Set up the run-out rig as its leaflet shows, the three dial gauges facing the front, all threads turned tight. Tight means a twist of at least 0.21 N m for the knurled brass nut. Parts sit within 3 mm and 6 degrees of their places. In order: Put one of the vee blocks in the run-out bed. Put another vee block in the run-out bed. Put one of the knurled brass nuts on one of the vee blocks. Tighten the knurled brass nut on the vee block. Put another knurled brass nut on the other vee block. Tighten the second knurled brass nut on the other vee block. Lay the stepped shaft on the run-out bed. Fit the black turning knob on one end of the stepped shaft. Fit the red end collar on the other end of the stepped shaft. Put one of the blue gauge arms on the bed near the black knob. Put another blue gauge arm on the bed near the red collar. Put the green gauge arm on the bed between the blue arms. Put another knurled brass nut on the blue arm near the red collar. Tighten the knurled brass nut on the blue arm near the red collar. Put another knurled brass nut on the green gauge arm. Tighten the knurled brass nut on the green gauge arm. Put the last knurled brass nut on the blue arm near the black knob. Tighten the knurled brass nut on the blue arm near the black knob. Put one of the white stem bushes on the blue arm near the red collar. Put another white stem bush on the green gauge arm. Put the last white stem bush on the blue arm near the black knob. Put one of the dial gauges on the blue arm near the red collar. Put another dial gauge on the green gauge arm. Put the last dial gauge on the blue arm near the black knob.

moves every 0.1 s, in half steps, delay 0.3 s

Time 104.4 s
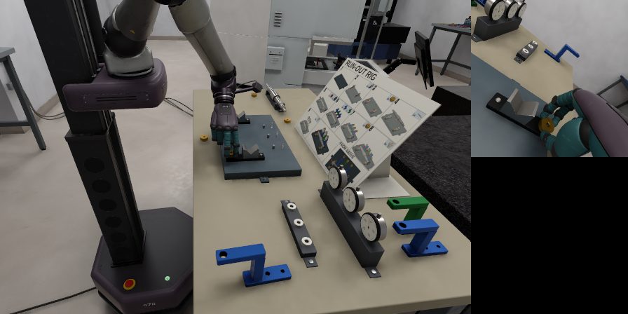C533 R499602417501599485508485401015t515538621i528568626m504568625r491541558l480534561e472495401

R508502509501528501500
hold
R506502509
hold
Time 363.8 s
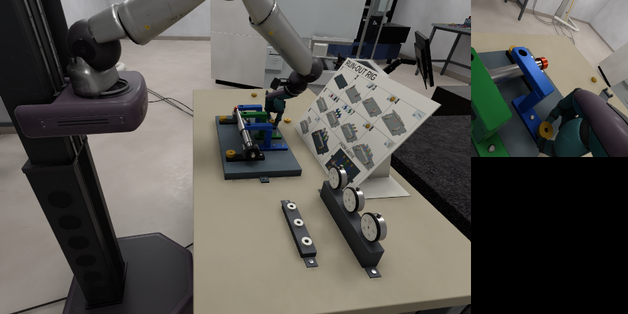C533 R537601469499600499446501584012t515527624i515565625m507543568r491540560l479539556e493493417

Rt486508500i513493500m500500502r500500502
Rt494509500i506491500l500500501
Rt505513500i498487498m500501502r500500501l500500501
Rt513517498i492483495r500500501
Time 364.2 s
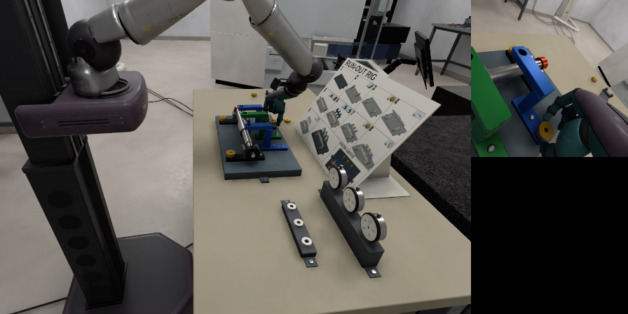C533 R537601469499600499446501584015t506525625i525567625m507543572r491540564l479539559e493493417

Rt516511499i492486495
R497500500i492487495r500500501l501500501
Rt514511498
Rt514513497i493486494m500500501
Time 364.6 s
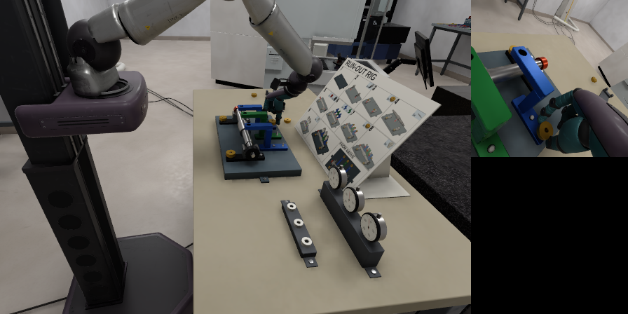C533 R537601469500600499446501584002t501535625i530558625m507544574r491540566l479539560e493493417

Rt514514496i493486494
Rt515515495i493485493
Rt514516494i493484493
Rt513518494
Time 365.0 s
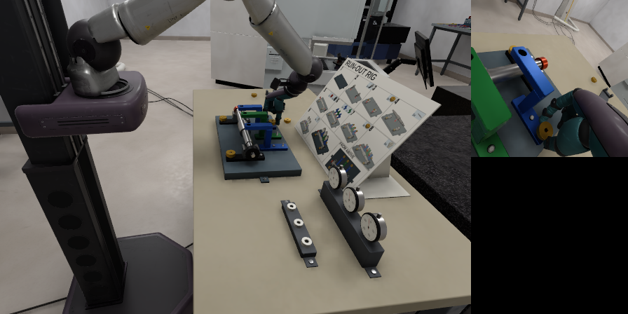C533 R537601469499600499446501584005t504532625i527560626m507544575r491540567l480539561e493493417

Rt512519494i497482494
Rt504500500i496501500r500500501
Rt502497500i497503500
Rt501495499i498505499
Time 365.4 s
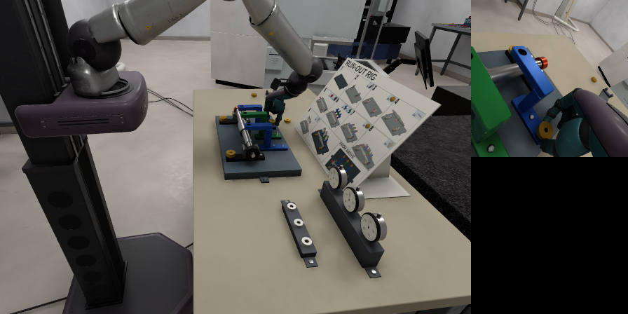C533 R537601469499600499446501584011t512528625i518564626m507544575r491540567l480539561e493494417

Rt499496499i502503499
Rt493499500i508501500
Rt487503500i513497500
Rt485508500i514493500
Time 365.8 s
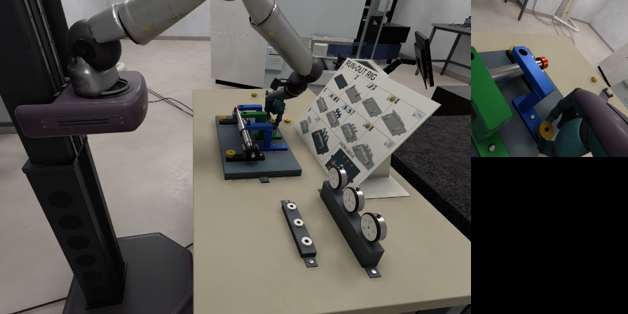C533 R537601469499600499446501584015t514525625i515567626m507544575r491540567l480539561e493493417

Rt491509500i509492500
Rt501512500i501489499
Rt510516499i493485496
Rt514517497i491483494
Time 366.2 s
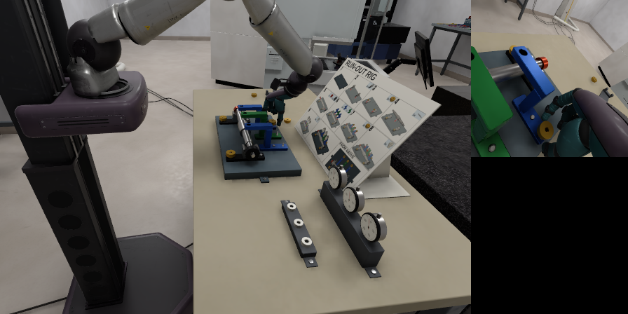C533 R537601469499600499446501584014t502526625i528566625m507544575r491540568l480539561e493493417

Rt515510499i493487495
Rt515510498i493487495l500500501
Ri493486494
Rt514513496i492486493
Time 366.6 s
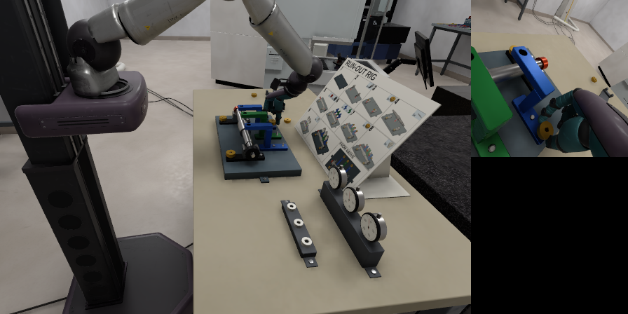C533 R537601469499600499446501584002t502535625i529559625m507544575r491540568l480539561e493493417

Rt514515495
Rt514516494i493485493
Rt513518494i495484494
Ri496483494
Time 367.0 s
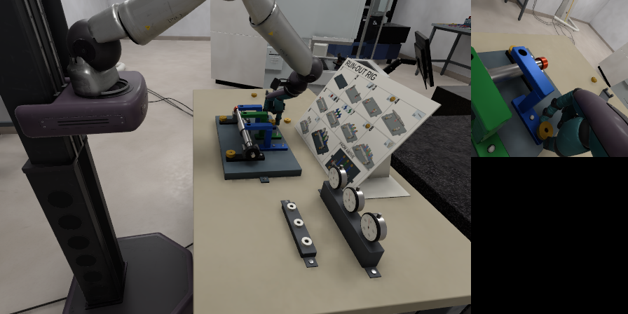C533 R537601469499600499446501584006t505531625i526561626m507544575r491540568l480539562e493493417

Rt509520494
Rt502499499i498501500
Rt500496499i500504500
Rt499495500i501505500
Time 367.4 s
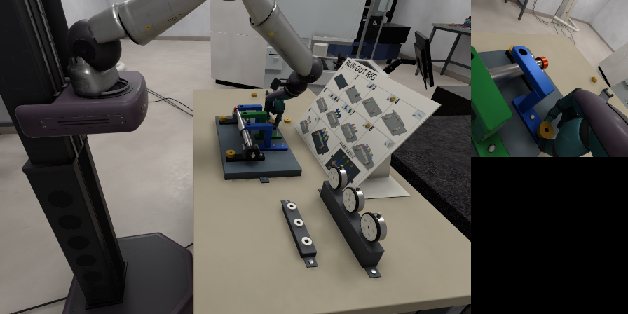C533 R537601469499600499446501584011t513528625i517564625m507544575r491540568l480539562e493493417

Rt494498500i505503500
Rt489501500i511499500
Rt485506500i514494500
Rt487508500i512492500
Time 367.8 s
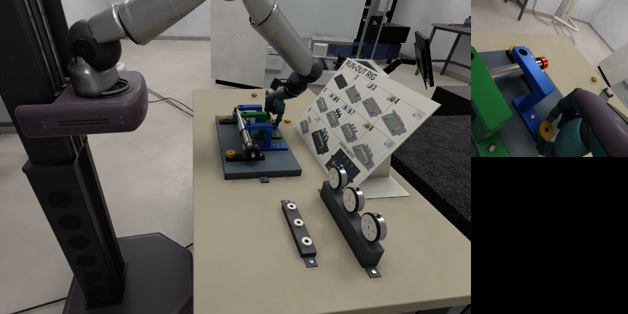C533 R537601469499600499446501584016t515525625i515568625m507544575r491540568l480539562e493493417

Rt496510500i504491499
Rt507514499i496487497
Rt513517498i491483495
Rt515511499i492486496
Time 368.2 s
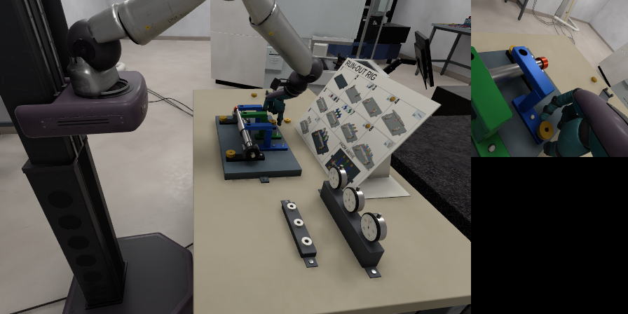C533 R537601469499600499446501584012t500528625i530564626m507544575r491540568l480539562e493493417

Ri493487495
Rt515511498i493487494
Rt514513496
Rt514514495i493485493
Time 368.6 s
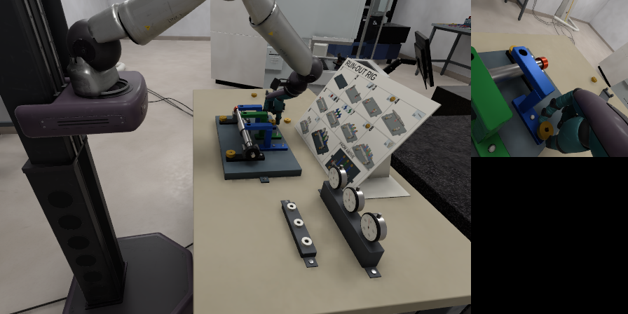C533 R537601469499600499446501584003t503534625i528560626m507544575r491540568l480539562e493493417

Rt514516494
Ri494484493
Rt512518494
Rt511519494i497483494
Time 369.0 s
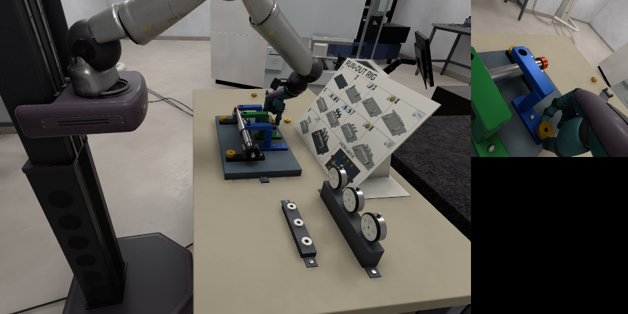C533 R537601469499600499446501584008t507530625i524562626m507544575r491540568l480539562e493493417

Rt503500500i497501500
Rt501497499i498504500
Rt500496500i499505500
Rt497497500i502503500
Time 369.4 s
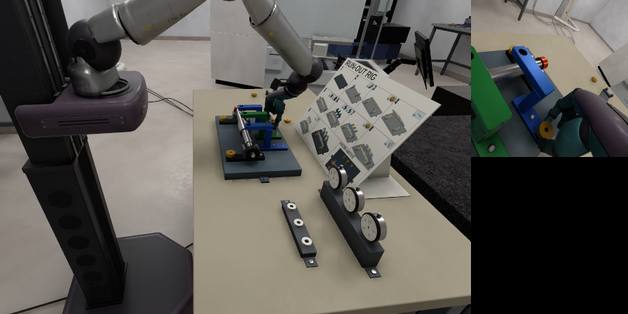C533 R537601469499600499446501584011t514528625i517564625m507544575r491540568l480539562e493494417

Rt491500500i508500500
Rt486504500i514496500
Rt486508500i514493500
Rt493509499i508492499
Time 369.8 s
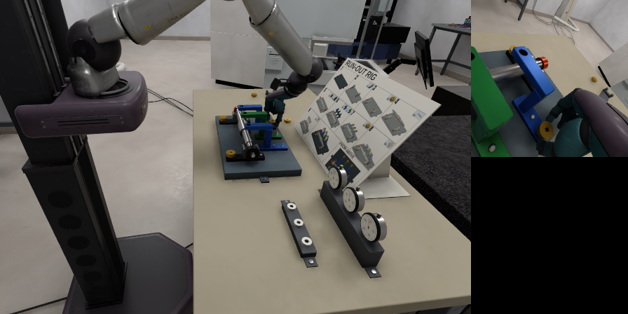C533 R537601469499600499446501584018t513524625i517569626m507544575r491540568l480539562e493493417

Rt503512499i499488498
Rt511516498i492484495
Rt513516497i491483494
Rt514510499i492487495
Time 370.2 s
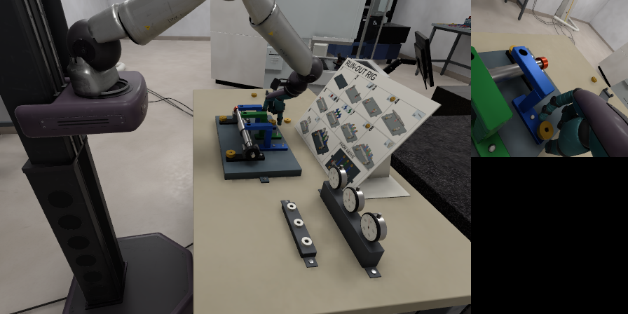C533 R537601469499600499446501584009t499530625i531563625m507544575r491540568l480539562e493493417

Rt515510499
Rt515511498
Rt514513496i493486494
Rt514515495
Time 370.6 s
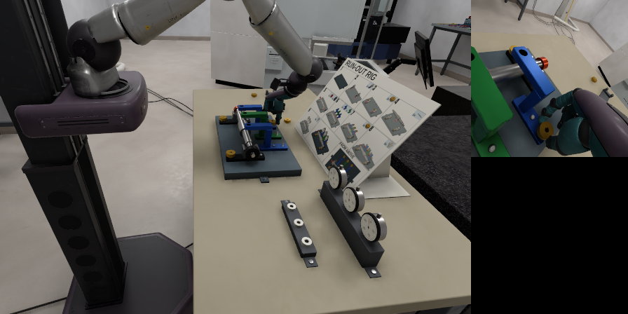C533 R537601469499600499446501584002t502535625i528559625m507544575r491540568l480539562e493493417

Rt514516494i494484493
Rt512518494i496483493
hold
Rt509520494i499482494
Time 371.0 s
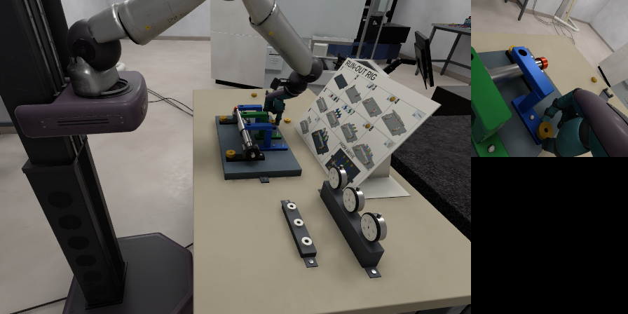C533 R537601469499600499446501584009t508530625i523563626m507544575r491540568l480539562e493493417

Rt501498500i497502500
Rt500495499i498505500
Rt498496499i500505499
Rt493498500i506502500
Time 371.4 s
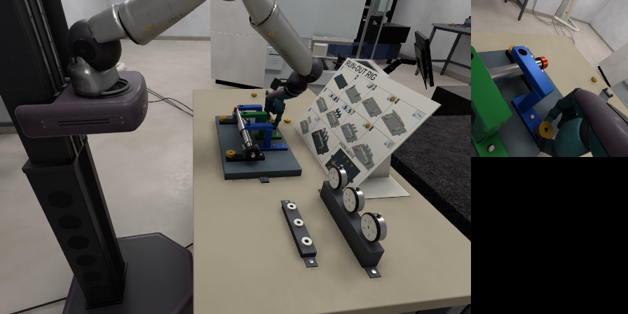C533 R537601469499600499446501584011t515528625i517564625m507544575r491540568l480539562e493493417

Rt488502500i512498500
Rt485507500i514494500
Rt489509500i510492500
Rt498511500i502490499
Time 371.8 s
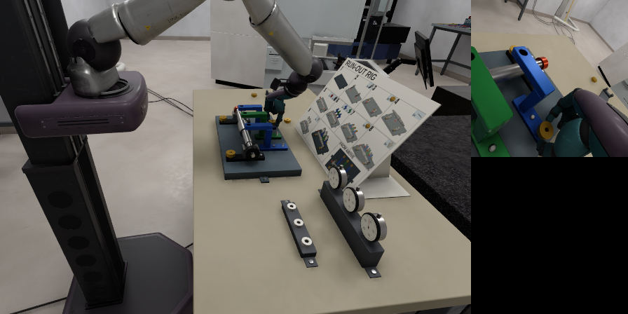C533 R537601469499600499446501584018t513524625i517569625m507544575r491540568l480539562e493493417

Rt509515499i495486497
Rt514517497i492483494
Rt515510499i492486495
Rt515510499
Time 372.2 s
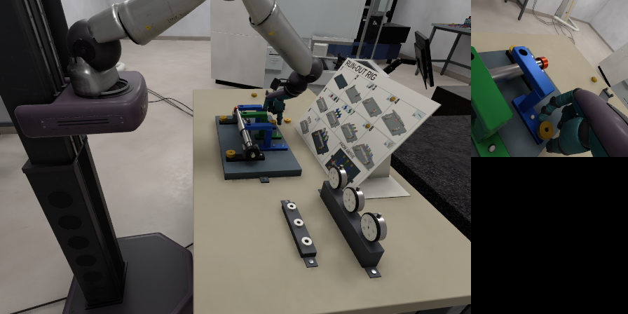C533 R537601469499600499446501584004t500534625i530560625m507544575r491540568l480539562e493493417

Rt515510498
Rt514513496i493486494
Rt514514495i493485493
Rt513516494
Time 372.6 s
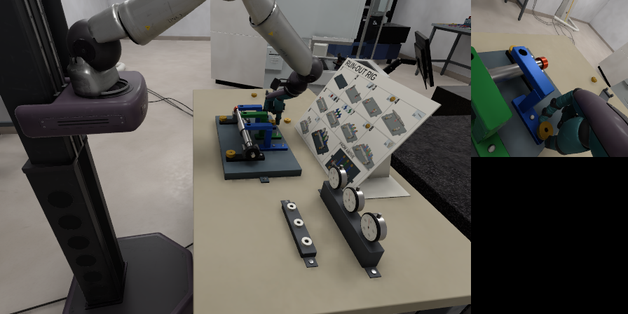C533 R537601469499600499446501584004t504533625i528560626m507544575r491540568l480539562e493493417

Rt512518494i495484493
R497500500t511519494
hold
Rt502499499i497501500
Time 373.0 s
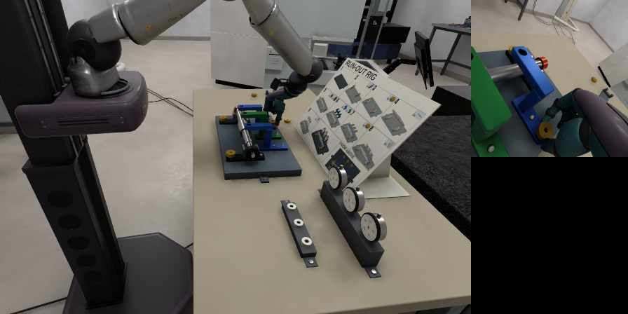C533 R537601469499600499446501584010t509529625i522563626m507544575r491540568l480539562e493493417

Rt500496499i498504500
Rt500495499i500505500
Rt496497500i504503500
Rt490500500i510499500
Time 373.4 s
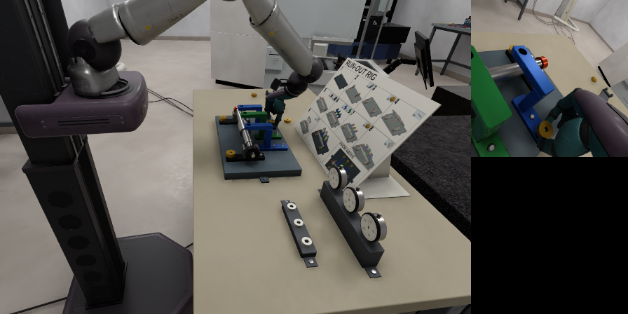C533 R537601469499600499446501584013t515527625i515566625m507544575r491540568l480539562e493494417

Rt485505500i514495500
Rt486508500i513493500
Rt494510500i506492499
Rt505513500i497488498
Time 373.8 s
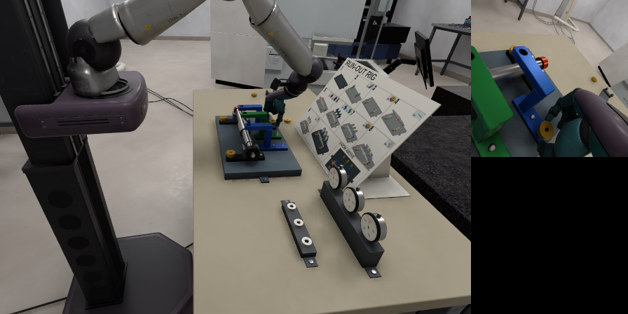C533 R537601469499600499446501584017t508524625i522568625m507544575r491540568l480539562e493493417

Rt513517498i492483495
Rt516511499i492485495
hold
Rt514510498i492486494
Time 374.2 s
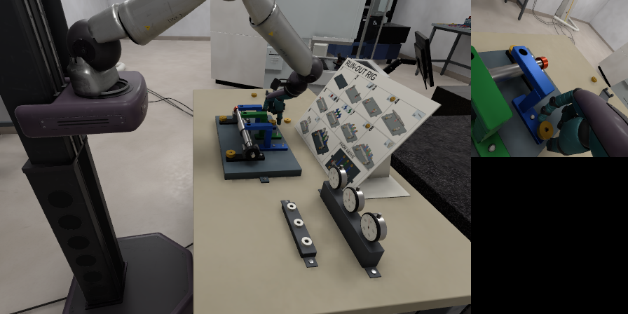C533 R537601469499600499446501584003t500534625i531560625m507544575r491540568l480539562e493493417

Rt514512497i492486494
Rt514514496
Rt513515495i493485493
Rt513517494i494484493
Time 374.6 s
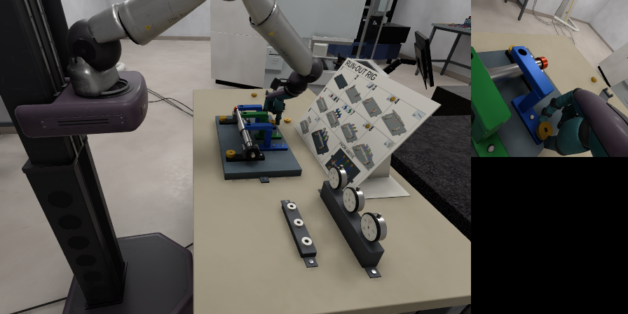C533 R537601469499600499446501584005t504532625i528560626m507544575r491540568l480539562e493494417

Ri495483493
Rt510519494i497482494
Rt503500500i497501500
Rt501497499i498503500
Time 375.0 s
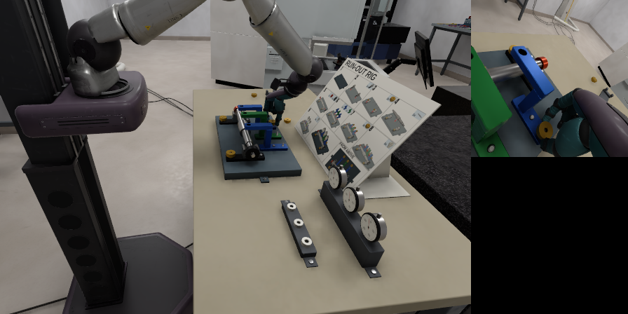C533 R537601469499600499446501584010t510529625i521564625m507544575r491540568l480539562e493494417

Rt500495499i500505500
Rt498497499i502503499
Rt492499500i507501500
Rt486503500i512497500
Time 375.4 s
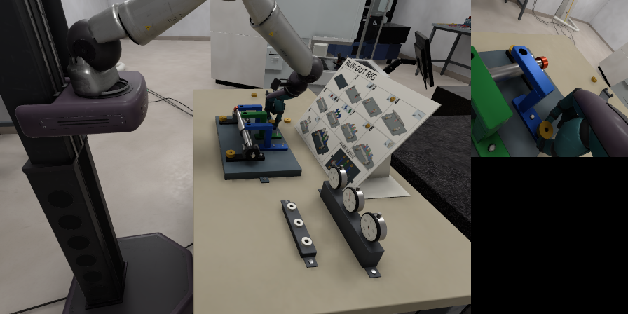C533 R537601469499600499446501584014t515527625i515566626m507544575r491540568l480539562e493494417

Rt485507500i514493500
Rt490509500i509492500
Rt501512500i501489499
Rt510516499i493485496
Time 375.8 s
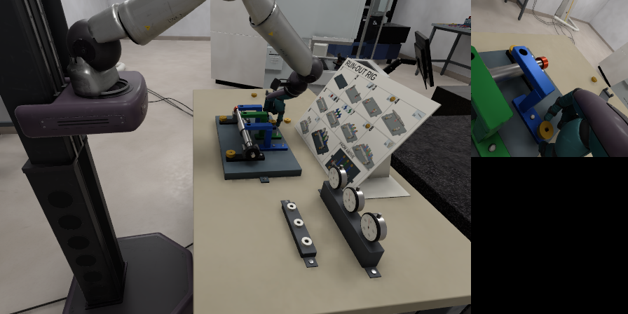C533 R537601469499600499446501584016t505525625i525567625m507544575r491540568l480539562e493493417

Rt514517497i491482494
Rt515510499i492486495
hold
Rt515510498i493486494
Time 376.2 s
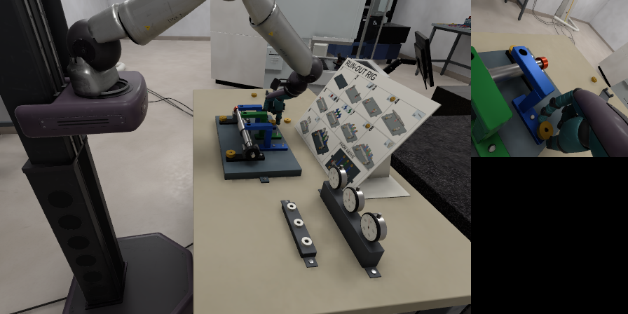C533 R537601469499600499446501584002t501535625i530560625m507544575r491540568l480539562e493493417

Rt515513496i494485493
Rt515514495i494485493
Rt514515494i494484493
Rt513517494i494483493
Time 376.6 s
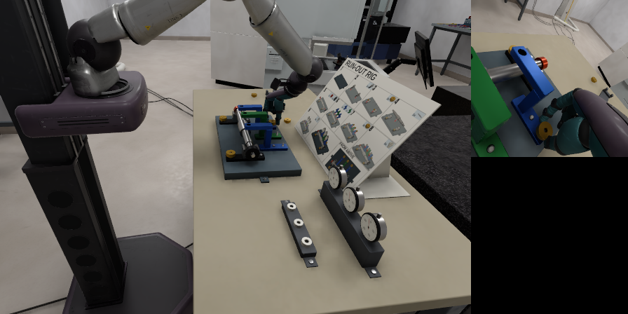C533 R537601469499600499446501584005t504532625i526561626m507544575r491540568l480539562e493494417

hold
Rt509519494i498482494
Rt501499500i498502500
Rt500496499i500505500
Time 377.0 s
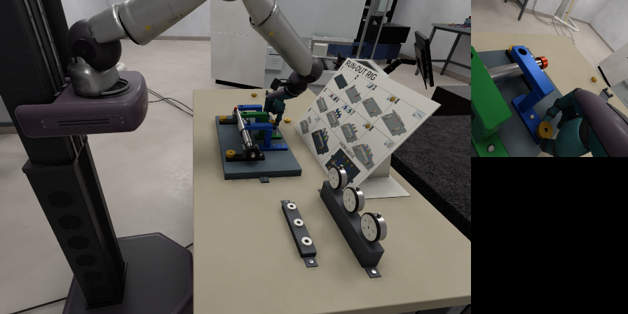C533 R537601469499600499446501584011t512529625i519564626m507544575r491540568l480539562e493494417

Rt499495500
Rt494497500i505502500
Rt488501500i510499500
Rt484506500i514495500
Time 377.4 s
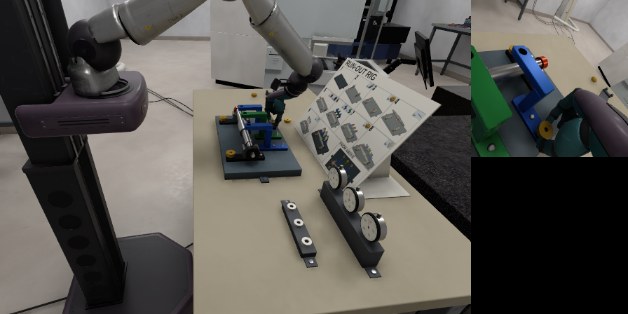C533 R537601469499600499446501584015t515526625i515568625m507544575r491540568l480539562e493493417

Rt487508500i512493500
Rt497510500i505491499
Rt507515499i496486497
Rt514518498i491483495
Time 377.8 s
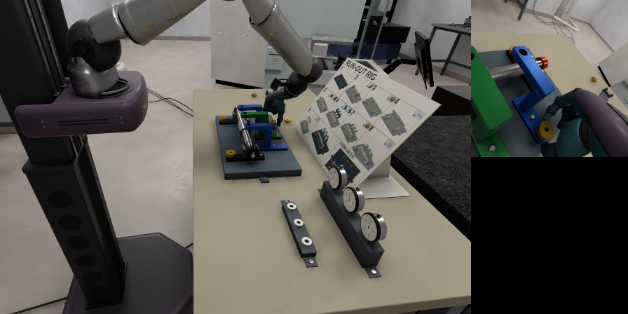C533 R537601469499600499446501584016t504525625i525567625m507544575r491540568l480539562e493493417

Rt515511499
Ri493486495
Rt515511497i493486494
hold
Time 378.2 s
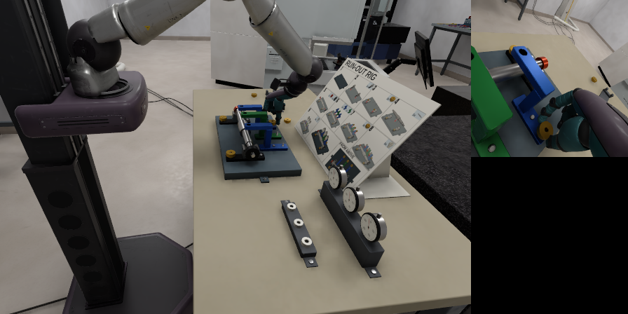C533 R537601469499600499446501584002t501535625i529560626m507544575r491540568l480539562e493494417

Rt514514495i493485493
Ri493484493
Rt513517494
Ri495483494
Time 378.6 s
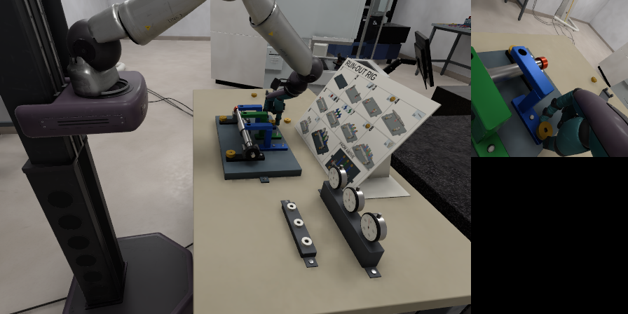C533 R537601469499600499446501584007t506531626i526561626m507544575r491540568l480539562e493494417

R497500500t510520494
Rt502500499i496501499
Rt500497499i498504499
Rt500495499i500505499
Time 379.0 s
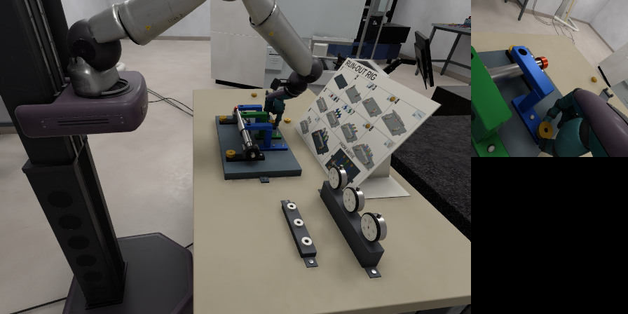C533 R537601469499600499446501584011t513528625i519564626m507544575r491540568l480539562e493494417

Rt497497500i503503500
Rt491500500i509500500
Rt486504500i513496500
Rt486508500i514493500
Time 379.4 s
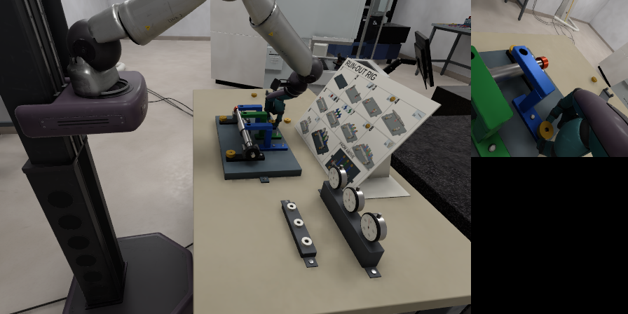C533 R537601469499600499446501584016t515525625i515568625m507544575r491540568l480539562e493494417

Rt492509500i507492500
Rt503512500i499488499
Rt511516498i492484496
Rt514516497i491483494
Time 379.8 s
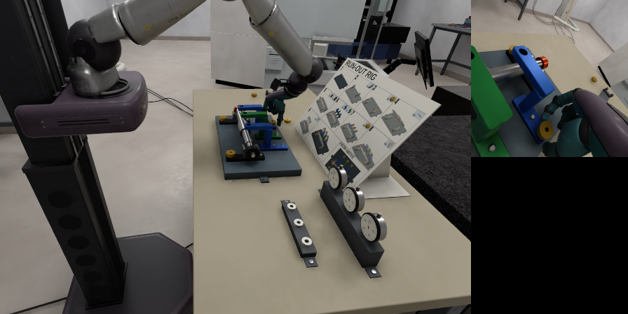C533 R537601469499600499446501584013t501527625i529565625m507544575r491540568l480539562e493494417

Rt515510499i492486495
Rt515510499
Rt515511498i493486494
Rt514513496i493485493
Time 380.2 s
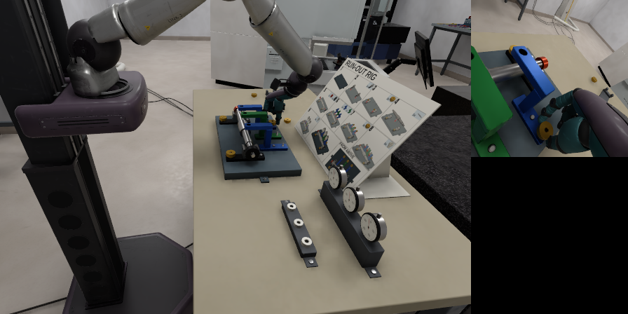C533 R537601469499600499446501584002t501535624i529560626m507544575r491540568l480539562e493494417

Rt514514495
Rt514516494i494484493
Rt513517494
Rt512518494i496482494
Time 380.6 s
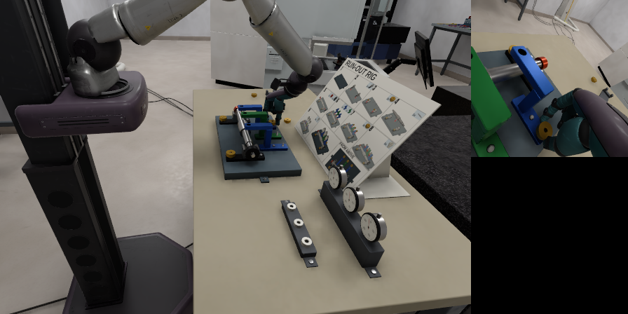C533 R537601469499600499446501584007t506532625i525562626m507544575r491540568l480539562e493494417

Ri499482494
Rt502498500i498502500
Rt499495500i500505500
Rt498495500i502504500
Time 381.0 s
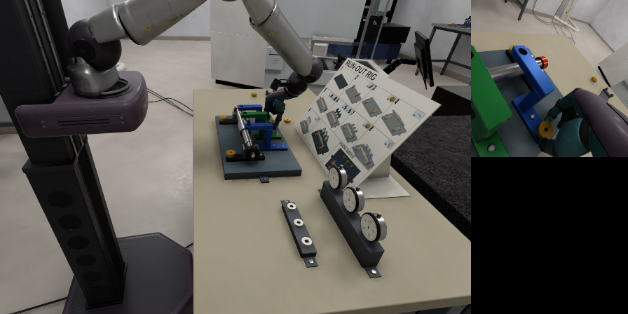C533 R537601469499600499446501584011t514528625i517564625m507544575r491540568l480539562e493494417

Rt493498500i506502500
Rt487502500i512498500
Rt485507500i514494500
Rt489508499i510492499
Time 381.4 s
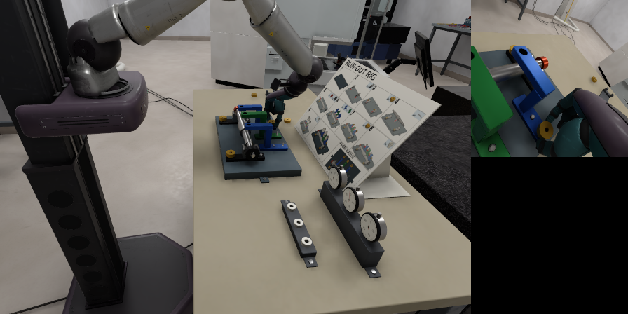C533 R537601469499600499446501584017t515525625i515568625m507544575r491540568l480539562e493494417

Rt498511499i502490498
Rt509515499i495486497
Rt513517498i491483495
Rt515510499i492486496
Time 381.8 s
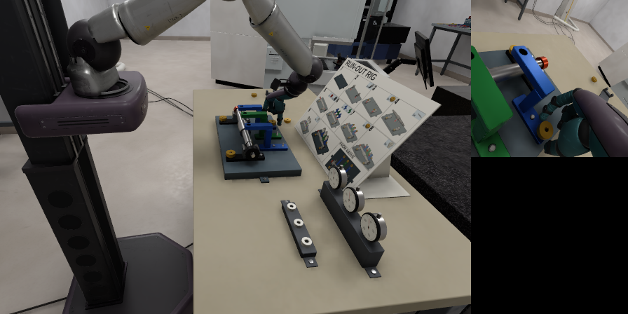C533 R537601469499600499446501584008t499530625i531562625m507544575r491540568l480539562e493494417

Ri493486495
Rt515510498i493486494
Rt514512496
Rt514514495i493485493
